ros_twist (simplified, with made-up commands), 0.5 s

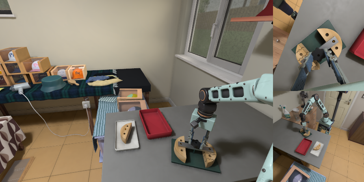R 503 -144 1057, 0 0 -100, 55 84 0, 42. Base. Camera 12 140 1601, 89 5 -46, 6 -100 0

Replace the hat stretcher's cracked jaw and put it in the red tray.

twist: {linear: {x: 0.000, y: 0.000, z: 0.002}, angular: {x: 0.01, y: 0.01, z: 0.94}}
gripper: {position: 0.032}
cmd_vel: {linear: {x: 0.000, y: 0.000}, angular: {z: 0.000}}
